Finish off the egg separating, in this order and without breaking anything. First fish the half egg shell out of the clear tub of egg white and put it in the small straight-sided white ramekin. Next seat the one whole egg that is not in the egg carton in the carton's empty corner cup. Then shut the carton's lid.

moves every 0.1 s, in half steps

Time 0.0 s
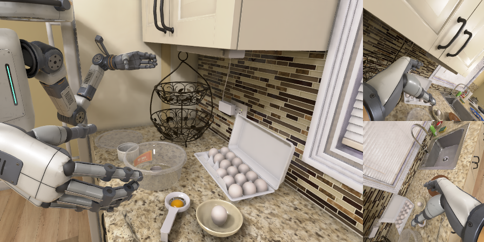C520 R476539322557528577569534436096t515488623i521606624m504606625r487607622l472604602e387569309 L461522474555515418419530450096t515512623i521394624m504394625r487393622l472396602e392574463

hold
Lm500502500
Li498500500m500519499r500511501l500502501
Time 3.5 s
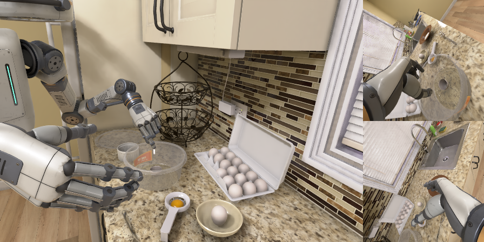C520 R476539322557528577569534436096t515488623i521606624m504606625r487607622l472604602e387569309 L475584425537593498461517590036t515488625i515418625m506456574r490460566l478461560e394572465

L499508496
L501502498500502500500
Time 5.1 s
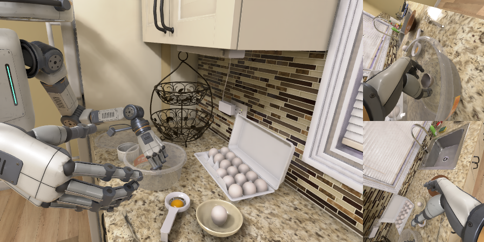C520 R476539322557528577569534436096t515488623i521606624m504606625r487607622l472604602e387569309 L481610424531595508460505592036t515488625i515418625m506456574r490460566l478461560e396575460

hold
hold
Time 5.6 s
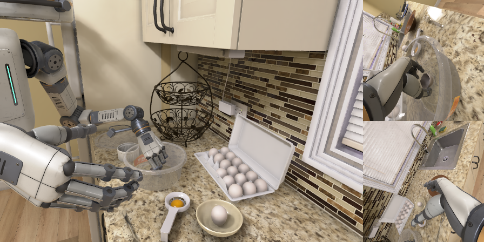C520 R475539322557528577569534436096t515488623i521606624m504606625r487607622l472604602e387569309 L481610424532595508460505592031t515485625i515421625m506456574r490460566l478461560e395576459

Li500505500
Lt500496500i500505500
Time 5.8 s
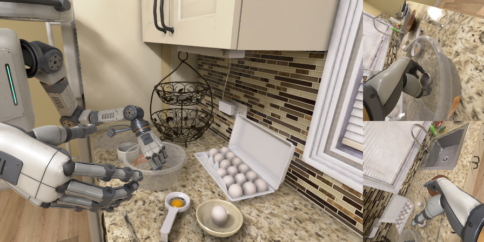C520 R476539322557528577569534436096t515488623i521606624m504606625r487607622l472604602e387569309 L481610424532595508460506592027t515482625i515424625m506456574r490460566l478461560e395576459

Lt500496500i500505500
Lt500496500i500505500
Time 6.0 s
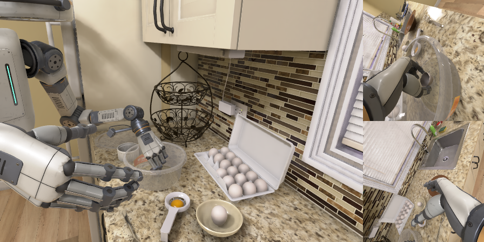C520 R476539322557528577569534436096t515488623i521606624m504606625r487607622l472604602e387569309 L481610424532595508460505592023t515480625i516427625m506456574r490460566l478461560e395576459

Lt500496500i500505500
Lt500495500i500505500
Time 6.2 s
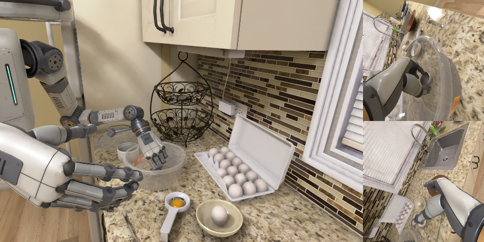C520 R476539322557528577569534436096t515488623i521606624m504606625r487607622l472604602e387569309 L481610424532595508460505592021t515479625i515428626m506456574r490460566l478461560e395576459

Lt500498500i500501500
Lt500497499i500502499m500500498r500500498l501500499
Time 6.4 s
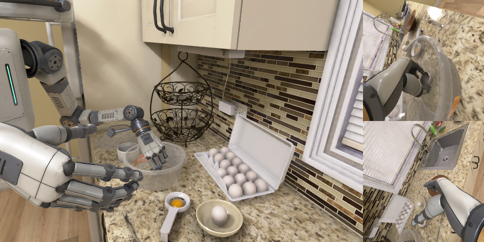C520 R476539322557528577569534436096t515488623i521606624m504606625r487607622l472604602e387569309 L481610424532595508460505592021t515478625i515428626m506456574r490460566l478461560e395576459

L499484502t500498499m500500497l501500498
L497462503498500499500t500496499i500505499r500500497
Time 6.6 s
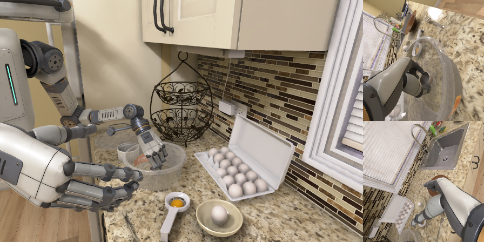C520 R476539322557528577569534436096t515488623i521606624m504606625r487607622l472604602e387569309 L481608424532595508460506592021t515478624i515429625m506456572r490460564l479461558e396575460

L494438506494500498500m500500498l500499498
L493420508492500497500
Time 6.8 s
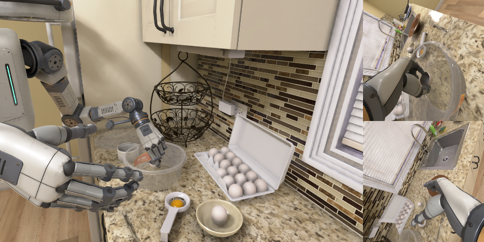C520 R476539322557528577569534436096t515488623i521606624m504606625r487607622l472604602e387569309 L480600425533594506460508591020t515478624i515429625m506456571r490460563l479460557e396574462

L489410515492504497500
L482410521494506498500e510482527
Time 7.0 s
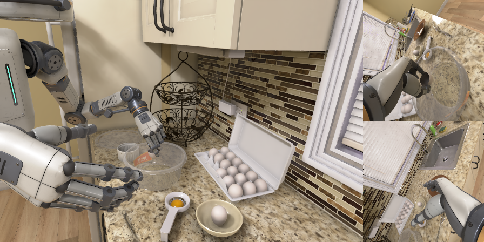C520 R476539322557528577569534436096t515488623i521606624m504606625r487607622l472604602e387569309 L478590426534594502462511592020t515478624i515429625m506456571r490460563l479460557e397572465

L467426535498510499500e495482526
L451446551503516499500
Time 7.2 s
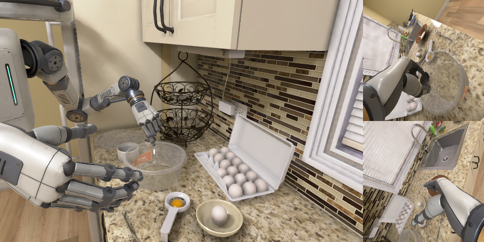C520 R476539322557528577569534436096t515488623i521606624m504606625r487607622l472604602e387569309 L474582431534594501466512593020t515478624i515429625m506456571r490460563l479460557e397570468

L438468564506522500500
L431488572511526499500
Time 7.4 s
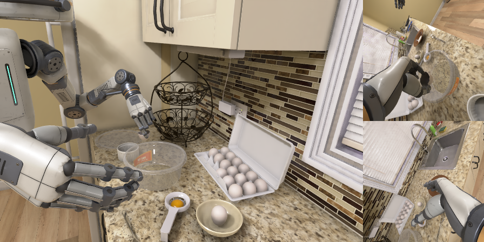C520 R475539322557528577569534436096t515488623i521606624m504606625r487607622l472604602e387569309 L467579438535594500475509596020t515478624i515429625m506456571r490460563l479460557e392568471

L431508574513526500500
L428520575512524502500
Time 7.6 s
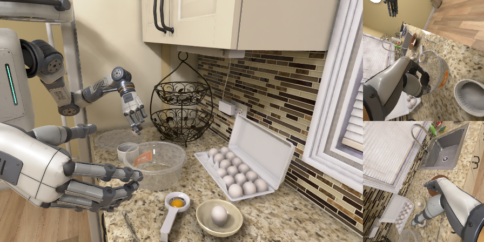C520 R475539322557528577569534436096t515488623i521606624m504606625r487607622l472604602e387569309 L459580446535594501484505599020t515478624i515429625m506456571r490460563l479460557e385566472

L435536569509518503500
L445556557507514504500e447498482
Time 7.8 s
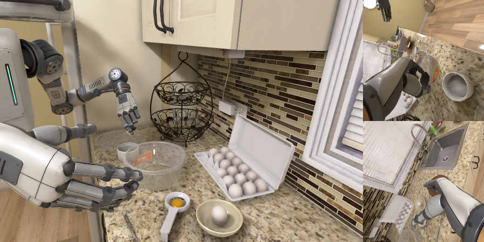C520 R475539322557528577569534436096t515488623i521606624m504606625r487607622l472604602e387569309 L453585453535594502490502600020t515478624i515429625m506456571r490460563l479460557e379564472

L460560543505508504500
L476548528503502503500
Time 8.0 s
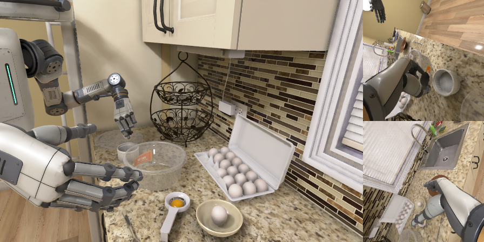C520 R475539322557528577569534436096t515488623i521606624m504606625r487607622l472604602e387569309 L449591457534594502493500600020t515478624i515429625m506456571r490460563l479460557e374565470

L487532514501500504500
L494516506
